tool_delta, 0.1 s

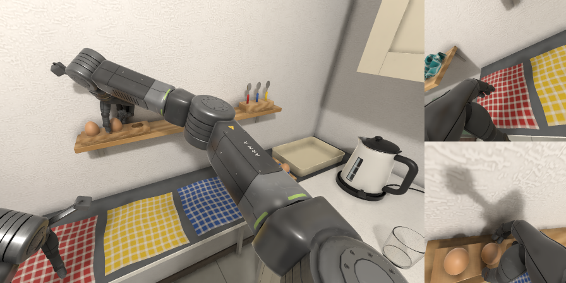R -319 266 577, -21 98 4, 17 0 98, 58, tips 15 10 125, 24 83 126, 7 83 126, -10 40 66, -21 39 59. L -380 468 262, 0 100 0, 75 0 -66, 96, tips 15 12 123, 21 -106 124, 4 -106 125, -13 -107 122, -28 -104 102. Base. Head -49 30. Camera 603, 0 50 87, 100 0 0

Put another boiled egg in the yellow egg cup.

R500500499500500500497t500502500i500498500m500497500r500501500l500500500 L500500500500500500500
